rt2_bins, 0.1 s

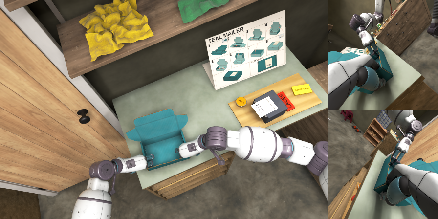R 653 104 28, 25 -1 -97, 10 99 2, 4, tips 21 52 151, 29 75 154, 6 78 154. L 669 341 30, 24 -11 -96, 2 99 -10, 4, tips 23 -66 149, 30 -90 155, 6 -91 154. Base. Camera 335 149 1200, 44 0 -90, -29 -95 -15

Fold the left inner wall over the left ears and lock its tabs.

0 128 128 128 128 128 128 255 128 128 128 128 128 128 128 128 128 128 128 128 119 128 125 255 128 128 128 128 128 128 128 128 128 128 128 128
